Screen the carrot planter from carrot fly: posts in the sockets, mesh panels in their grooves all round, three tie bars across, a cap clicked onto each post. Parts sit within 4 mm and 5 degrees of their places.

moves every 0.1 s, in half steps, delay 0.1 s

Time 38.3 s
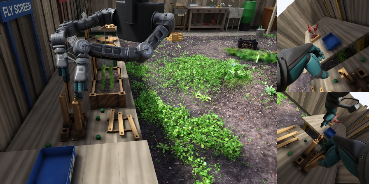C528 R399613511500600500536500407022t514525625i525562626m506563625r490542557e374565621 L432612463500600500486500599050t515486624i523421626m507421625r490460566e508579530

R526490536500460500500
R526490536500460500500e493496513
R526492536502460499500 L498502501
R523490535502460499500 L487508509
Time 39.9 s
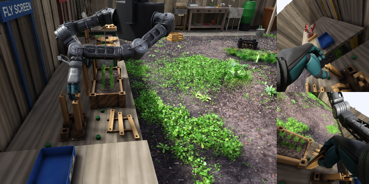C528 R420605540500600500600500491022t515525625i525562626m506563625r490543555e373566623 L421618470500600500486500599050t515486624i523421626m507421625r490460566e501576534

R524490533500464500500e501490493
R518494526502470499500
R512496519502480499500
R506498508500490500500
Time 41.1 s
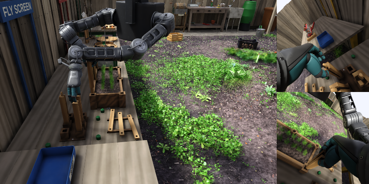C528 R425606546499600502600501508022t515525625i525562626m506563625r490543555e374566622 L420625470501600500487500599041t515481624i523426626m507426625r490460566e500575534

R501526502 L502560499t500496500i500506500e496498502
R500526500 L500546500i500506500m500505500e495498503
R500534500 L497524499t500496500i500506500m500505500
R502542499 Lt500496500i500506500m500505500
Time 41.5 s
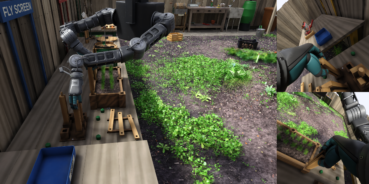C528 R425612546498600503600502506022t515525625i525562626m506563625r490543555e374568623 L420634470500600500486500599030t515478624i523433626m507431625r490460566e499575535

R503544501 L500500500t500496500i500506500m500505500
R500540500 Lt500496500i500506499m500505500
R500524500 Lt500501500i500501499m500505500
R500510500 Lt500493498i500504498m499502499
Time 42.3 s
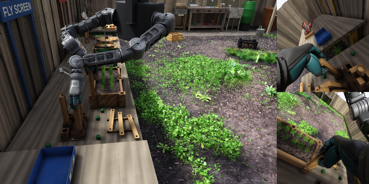C528 R425620546498600503600502506022t515525625i525562626m506563625r490543555e375572623 L420633470500600500486500599022t515474624i524437625m506436625r490460563e499575534

L500440500i497516495r500500497
L502436499
L500442500502502499500r500500497
L500456500
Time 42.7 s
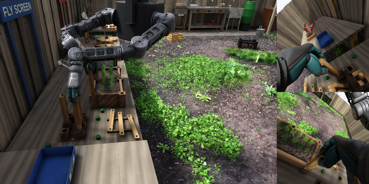C528 R425620546498600503600502506022t515525625i525562626m506563625r490543555e375572623 L420621470500600500487500599022t515473624i523436626m505436625r490460560e502571531

L498474501
Lt503473491i498517494r500499498
hold
hold
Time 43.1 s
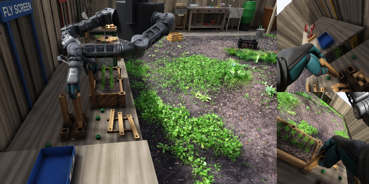C528 R425620546498600503600502506022t515525625i525562626m506563625r490543555e375572623 L420618470501600500487500599022t515473624i524437626m505436625r490459557e502570530

Lr500499499
Rt502516496i498491497m500494498 L512492505500504500500
Rt499500500i500499500m500499500 L532480517500512500500
R502498499t500498500i500502500m500502500 L559468530500522500500
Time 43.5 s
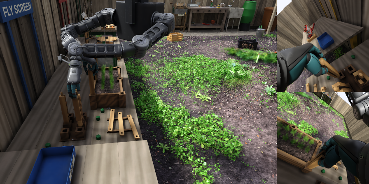C528 R425620546498600503600502506024t514524625i524562626m506564625r490543555e375572623 L422616472501600500491500600022t515474624i524437626m505436625r490458556e506571528

R502498499t500496500i500504500m500504500 L578458541500530500500e624526448
R500488500t501492499i500514499m500511500r500499503 L588452547500536500500e633516453
R500464500t501487499i499518499m500516500r500498506 L594446550502540499500
R500438500t501493499i499513499m500511500r500498508 L597444551502540499500
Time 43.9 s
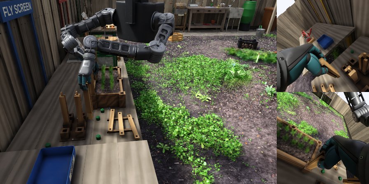C528 R425617546498600503600501506043t515516624i524574626m506574625r490542558e375571623 L439607480500600499514501599022t515474624i524437626m505436625r490458556e531575518

R500418500t500498500e492462493 L598442553503540501500
R499418498500502500500r500499505 L598444553503540501500
R497434490500508500500i500499500r500500503 L595444552502540499500
R497464481500516500500 L585450546502536499500
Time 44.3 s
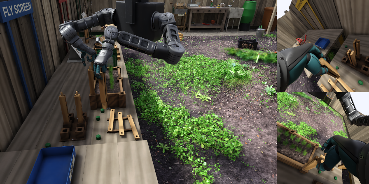C528 R425602545498600503600501504051t515514624i523580625m506579625r490540565e373564622 L458596491500600500540501592022t515474624i524437626m505436625r490458556e556574516

R497490468500524500500 L567460537502528499500
R494508458500530500500 L544474524502520499500e556480504
R492516450498536501500 L520486512
R493518447498540501500 L505494502
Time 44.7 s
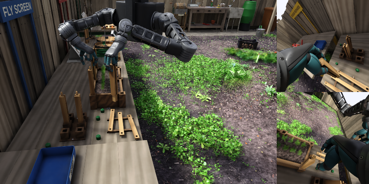C528 R424602537499600503599502484050t515514624i523579625m506579625r490540566e374564620 L468590496500600500553500585022t515474624i524437626m505436625r490458556e568571517

R493518447497542499500
R493518447497540499500
R494520445497540499500
R494518445498540501500e507496487
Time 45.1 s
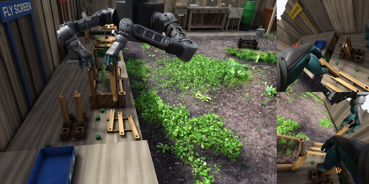C528 R422605527500600502590501457050t515514624i523579625m506579625r490540566e376565618 L468590496500600500553500585022t515474624i524437626m505436625r490458556e568571517

R492518446498542501500
R493516447498542501500
R495520446497540499500
R495520446497540499500
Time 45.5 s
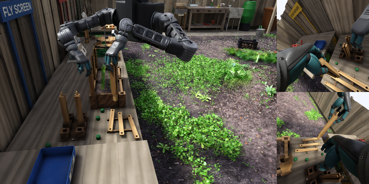C528 R421609516500600502574501433050t515514624i523579625m506579625r490540566e378565614 L468590496500600500553500585022t515474624i524437626m505436625r490458556e568571517

R495518446498540501500
R492518446498542501500
R494518445498540501500
R492518446498540501500
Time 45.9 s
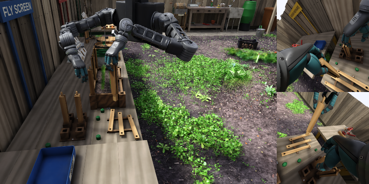C528 R419613505500600502553501415050t515514624i523579625m506579625r490540566e382565610 L468590496500600500553500585022t515474624i524437626m505436625r490458556e568571517

R493518447497540499500e520492474
R493518447497540499500
R493516447498540501500 Lt502473491i497517494r499499499
R496516453498536501500
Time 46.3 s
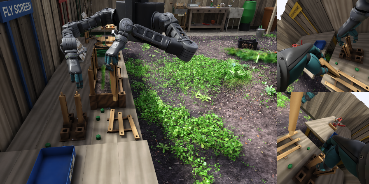C528 R417617494501600501527501404050t515514624i523579625m506579625r490540566e387564603 L468590496500600500553500585022t515474624i524437626m505436625r490458556e568571517

R497514463498528501500
R497508477498518501500
R497504490500510500500
R498500496
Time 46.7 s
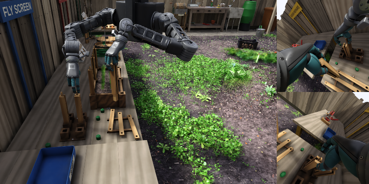C528 R417619489500600500513500401050t515514624i523579625m506579625r490540566e390564600 L468590496500600500553500585022t514474624i523437626m505436625r489457555e568571517

R500500500500500500500
hold
R500502500t500504500i500497500m501497500
R497516499t500505500i500495500m501495500 L501502511500508500500
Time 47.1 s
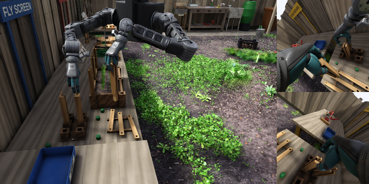C528 R417619489500600500513500401049t515515624i523579625m506579625r490540566e391564600 L468590496500600500553500585022t514474624i523437626m505436625r489457555e568571517

R496534500498502501500t500505500m500495500 L500502522500518500500
R496554500t500504500i500496500m500495500 L502504538500528500500
R497566499t500504500i500496500m500495500 L502506546500534500500
R499562498t500504500i500496500m500495500 L503508553500540500500
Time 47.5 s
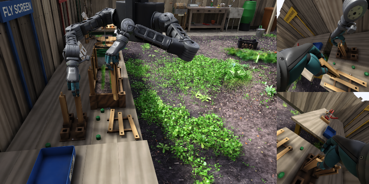C528 R416628489500600500512500401038t515520624i523573625m506572625r490540566e392569600 L468591503500600500566500575022t514474624i523437626m505436625r489457555e571571518

R502550499t500504500i500496500m500495500 L502506555500542500500
R500528500t500504500i500496500m500495500 L502506555500542500500
R498512501t500504500i500496500m500495500 L502506555500540500500
Rt500504500i500496500m500495500 L501506554502540499500
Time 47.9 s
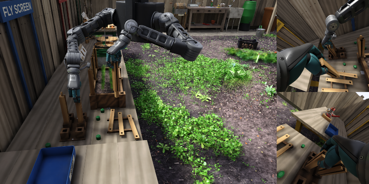C528 R416635489500600499512499401028t515524624i523568625m506566625r490540566e394572600 L468592514500600500585500553022t514474624i523437626m505436625r489457555e576571520

Rt500504500i500496500m499500500 L501506554502540499500
Rt500499500i500496500m500501500 L502508555502542499500
Rt500504499i500499500m500498499 L502508555500542500500
Rt501515496i499494498m500492497r500500498 L501506554500540500500
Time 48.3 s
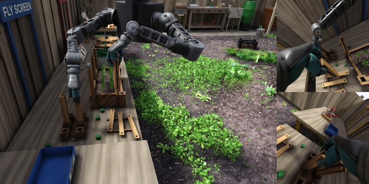C528 R416635489500600499512499401026t515524625i524565626m506566625r490540566e394572600 L469594525501600500596499526022t514474624i523437626m505436625r489457555e578572521

R500498500t502526492i499490497m499487495r500500497 L501506554503540501500
R500478500t503529490i498487496m499486495 L502506555502540499500
R500452500m499486494r500500497e487472498 L502506555502542499500
R499430498i498487495r500500497 L501506554500542500500
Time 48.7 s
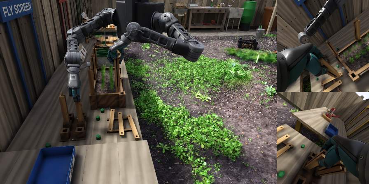C528 R416631489500600499512499401022t516527624i523565625m506564625r490540563e393570600 L469595536501600500600499499022t514474624i523437626m505436625r489457555e578573521

R497420499m500486494 L501506554500540500500
R502416508502496499500t502527490r500501497 L502508555502540499500
R505414518502488499500 L502506555502540499500
R505416531501478502500 L501506554502542499500
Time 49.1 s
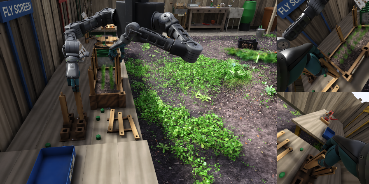C528 R416615490500600500515500401022t516527624i523565625m506564625r490541559e389563601 L469597547501600501596499471022t514474624i523437626m505436625r489457555e575575521

R511422542501468502500i499487496r500501497 L501506554502542499500e477506494
R513426552500462500500 L501508554502540499500
R513424554500460500500 L501506554502540499500
R513422554500458500500e473474526 L502506555502540499500
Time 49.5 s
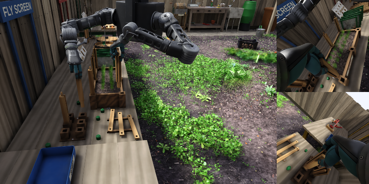C528 R419599500500600499538499408022t516527624i524565625m506564625r490542556e382558607 L470598558502600501584499445022t514474624i523437626m505436625r489457555e570577520

R512424553502458499500e480472517 L501506554502542499500
R513424552502458499500e483472516 L501508554500540500500
R513424554502458499500 L501506554501540502500
R513422554502458499500 L502506555502540499500
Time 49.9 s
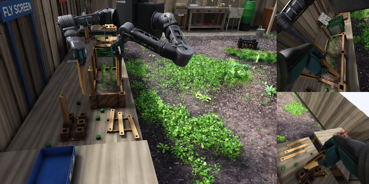C528 R422583510500600499563499423022t516527624i524565625m506564625r490542556e378553611 L470599569502600501565499424022t514474624i523437626m505436625r489457555e562580520

R513424554502460499500 L502506555502542499500
R513422552501460502500 L502506555502542499500
R514424553501460502500 L501506554502540499500
R514424553503458501500 L503506553502540499500
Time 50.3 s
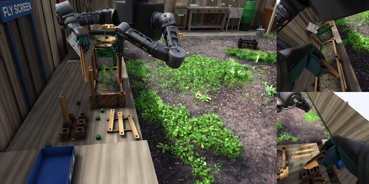C528 R425568521500600499582500443022t516527624i524565625m506564625r490542556e377549612 L470601580503600501540500409022t514474624i523437626m505436625r489457555e551583520

R512424553502460499500 L502506551500538500500
R513424550502460499500e504470495 L502504542501532502500
R513428550502462499500e504466495 L501504531502524499500
R511440542503468501500 L499502516502512499500
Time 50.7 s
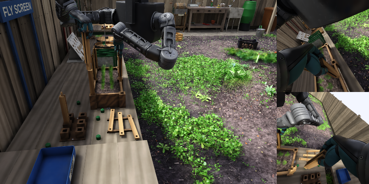C528 R427553531501600499595499468022t516527624i524565625m506564625r490542556e378543611 L471602588503600501519501402022t514474624i523437626m505436625r489457555e542585521

R507456530501476502500 Lt502473491m501513494
R504476516500486500500 L500500500500500500500
hold
Lm499512495
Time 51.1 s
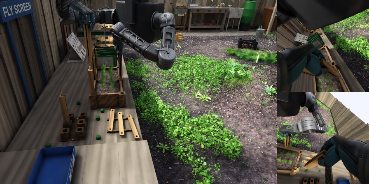C528 R428547535501600499598499480022t516527624i524565625m506564625r490542556e378540610 L470602589503600501517501401022t513474624i523438626m508436625r489457555e541585521

L500500500
hold
Lt505472491 B499499500
B494495500
R501500502 B486488500
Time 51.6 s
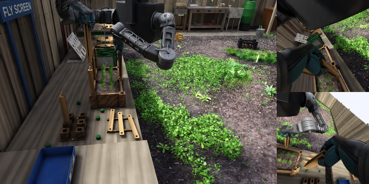C528 R428547536501600499598499479022t516527624i524565625m506564625r490542556e378541611 L470602589503600501517501401022t513474624i523438626m507436625r489457555e541585522

B476480500
B468473500
B460467500
B455462500
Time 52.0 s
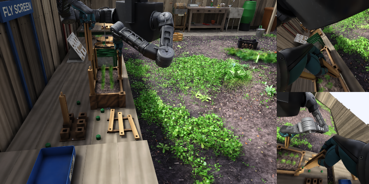C528 R427547549501600499598499479022t516527624i524565625m506564625r490542556e376541626 L469602602503600501517501401022t514474624i523438626m507436625r489457555e539585537

B450458500
B446455500
B444453500
B444453500
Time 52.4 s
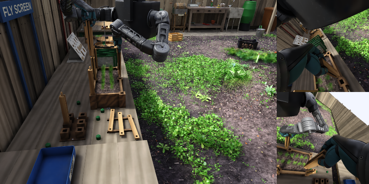C528 R423547575501600499598499479022t516527624i524565625m506564625r490542556e372541653 L465602628503600501517501401022t514474624i523438626m507436625r489457555e535585564

B445454499
B447456499
Lt505472490 B451459500
B457464500
